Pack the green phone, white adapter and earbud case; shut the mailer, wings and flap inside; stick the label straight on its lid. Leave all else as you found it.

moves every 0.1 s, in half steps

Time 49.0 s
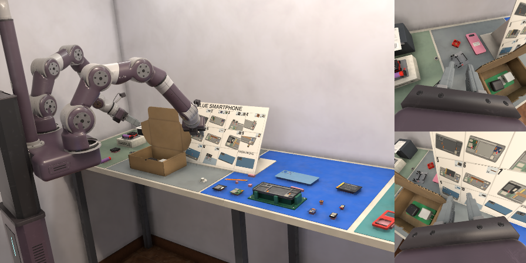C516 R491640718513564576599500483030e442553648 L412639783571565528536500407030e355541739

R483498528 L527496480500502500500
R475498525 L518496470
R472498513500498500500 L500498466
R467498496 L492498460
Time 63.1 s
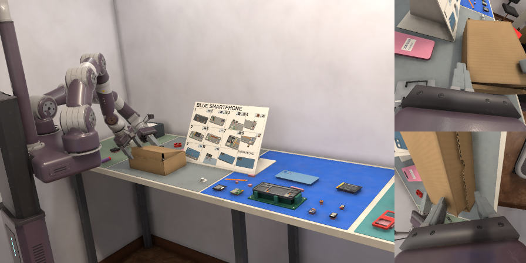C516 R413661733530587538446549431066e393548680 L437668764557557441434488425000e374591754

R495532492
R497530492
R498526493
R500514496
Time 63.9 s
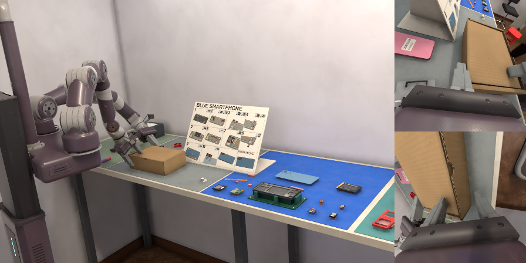C516 R413668732530587538446548431066e393554682 L437668764557557441435488425000e374591754

R500430478e499442463 L468466533500502500500
R522432466 L453454544
R547452456 L448452546498498499500
R564470450 L458460548489482500500
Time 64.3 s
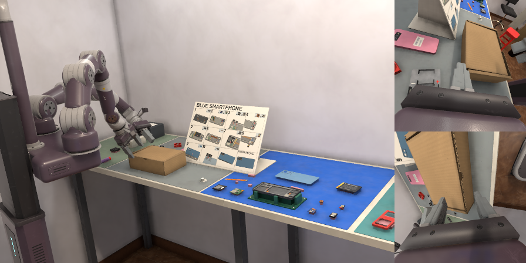C516 R417656726530587538446549431066e395543673 L428659773557557441435488425000e367587759

R570478446 L469470548478466500500
R570480448 L477478549470454499500
R570478448 L479482548466448500514
R570478446 L480484552464444499507
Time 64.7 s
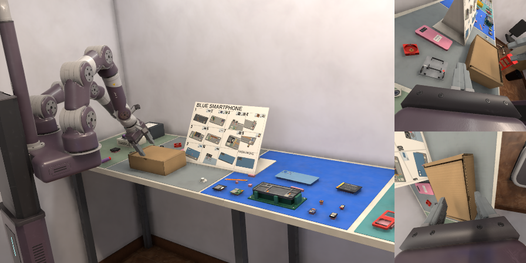C516 R432651715530588538446548431066e404539662 L423654785575545451461471413000e359585763

R570480446500502500500 L479486554464444499500
R570480446 L481488555464444499500
R572480446500500500500 L479490554464444499505
R571480448 L478490556466444500500
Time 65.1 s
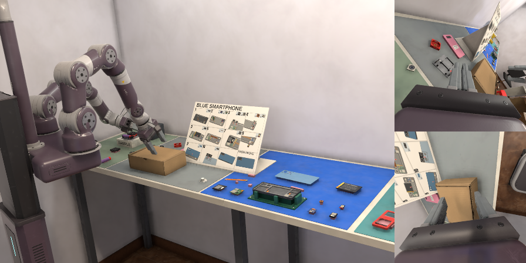C516 R448647704529588538446548431066e410538650 L418652797591534476498446416008e351583765

R570482446 L476490557466444500500
R570482446 L476490557466444500500
R572480446e513512460 L474492556463444501505
R572480446e522502472 L474492556463444501500
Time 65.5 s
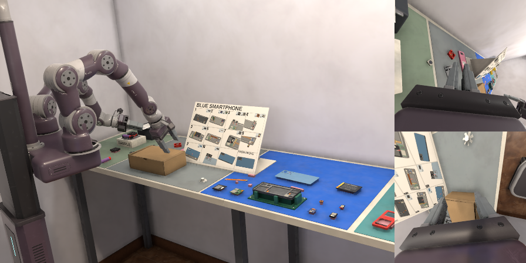C516 R463643693530588538446548431066e411542638 L412650810595531507528426439013e347579765

R567482449500502500500e525500480 L473494558466444500500
R543488467 L473494558466444500500
L471494558465444502504
R501498496 L469494557463444501500
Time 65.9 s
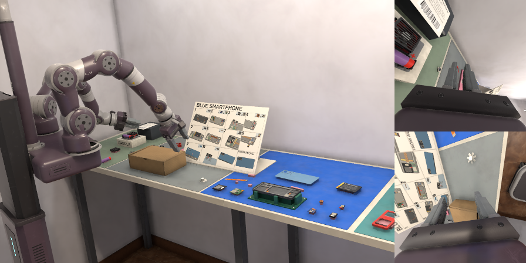C516 R472640686529588538446548431066e414542635 L406650823586536536546414477017e347572763

R499498497501500498500 L468494554463444501500
L469496552465444502500
L469496552465444502507
L468496550465444502500
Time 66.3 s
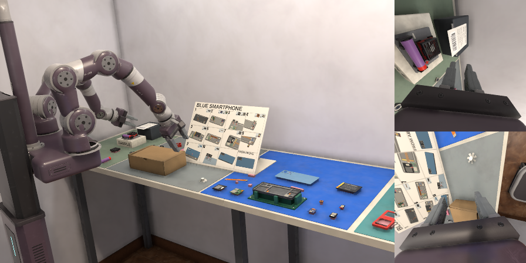C516 R472640686530587538446549431066e414542635 L399649836566549556545414522024e349567762

L469494546467448502500
L481496527480468501500
L495496509493488502500
hold
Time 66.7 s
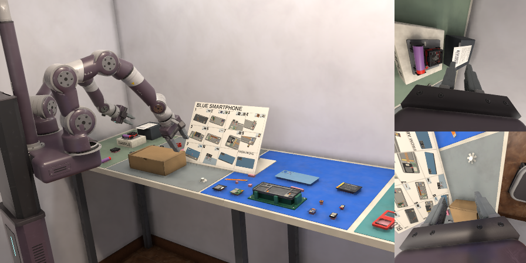C516 R472640686530587538446548431066e414542635 L394649842551559562537419546024e351564761

hold
hold
hold
L506514500
L513530505
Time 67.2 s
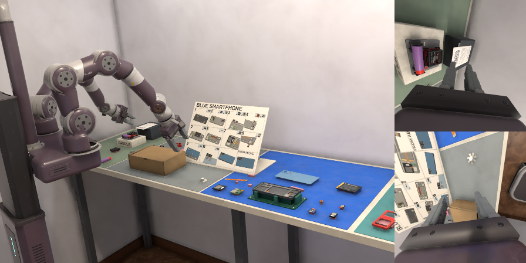C516 R472640686530587538446549431066e414542635 L395650843551559563537419546024e351565761

L514536508
L512532507
L507518503
L503504499
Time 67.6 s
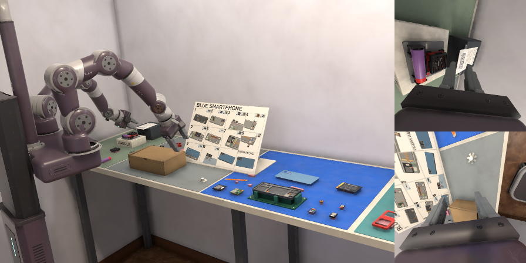C516 R472640686530587538446548431066e414542635 L398657845551559562537419546024e353573763

hold
hold
L505502504
L510508508
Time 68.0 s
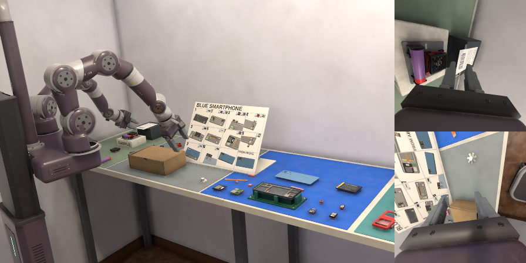C516 R472640686530587538446549431066e414542635 L398658845551559562537419546024e353574763

L512512509
L511510511
L509508510
L509504510
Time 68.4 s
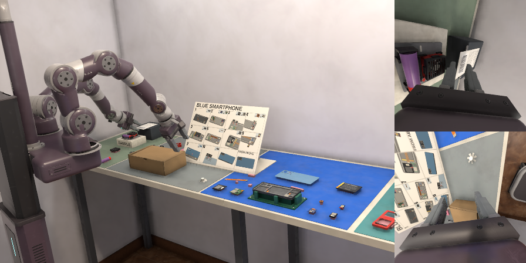C516 R472640686530587538446548431066e414542635 L401661848551559562537419546024e355579764

L505502504
hold
hold
hold
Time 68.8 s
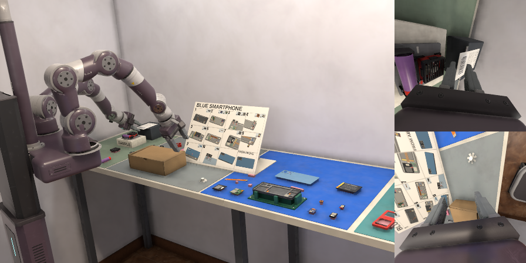C516 R472640686530587538446548431066e414542635 L401661849551559563537419546024e355580764

hold
L501496498500502500476
hold
hold
L499500497
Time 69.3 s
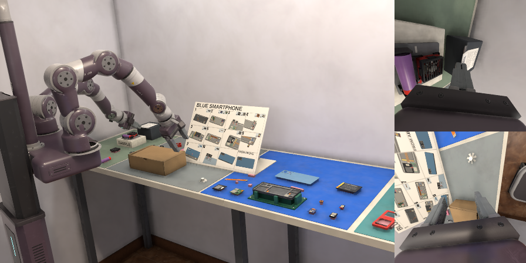C516 R472640686530587538446549431066e414542635 L402660849552559562537419545001e355580764

hold
hold
hold
L499490497503500497500
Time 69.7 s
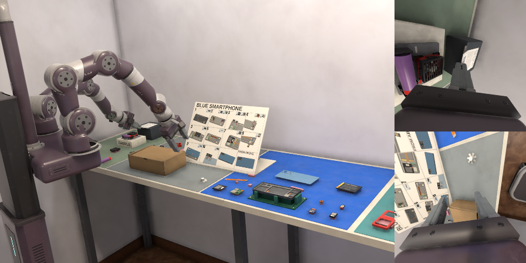C516 R472640686530587538446548431066e414542635 L402661849552558562537419545002e355580764

L499476497506500496500
L497466492507500494500
L492458486509498493500
L491448479512498492500
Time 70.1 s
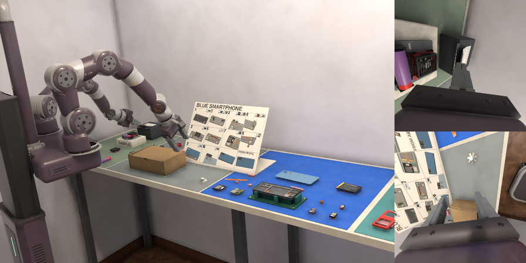C516 R472640686530587538446548431066e414542635 L401654848554552566533415541000e354575763

L489444472513500490500
L488442470513502488500
L486442469513500488500
L486442469513500490500
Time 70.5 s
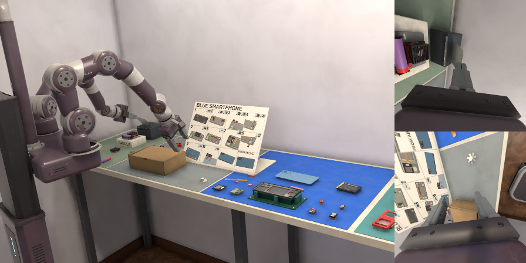C516 R472640686530588538446548431066e414542635 L398642842558541571526409532000e351565759

L487444472513502490500
L493464480
hold
hold
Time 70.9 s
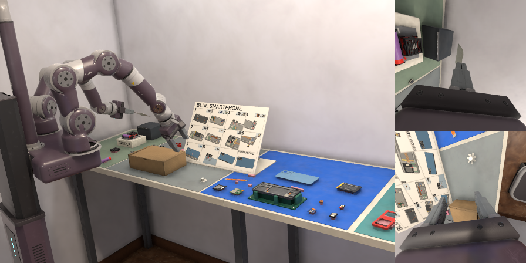C516 R472640686530587538446549431066e414542635 L397635838560535572522406527000e350559757

hold
hold
hold
L513498456
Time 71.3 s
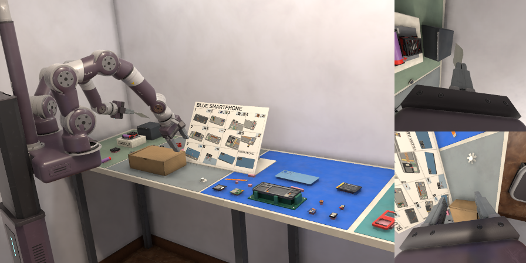C516 R472640686530587538446548431066e414542635 L397635838560535572522406527000e350559757

L527500414
L533500397502498501500
L534502395
L533504397
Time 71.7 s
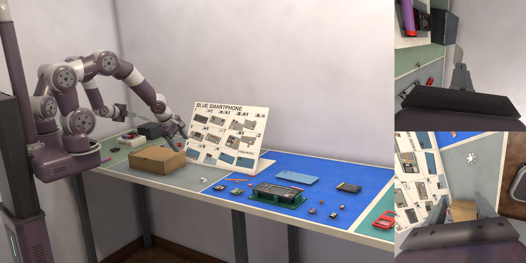C516 R472640686530587538446548431066e414542635 L403636818559534573522406526000e356554749

L533504399
L532504401
L533502399
L533502399
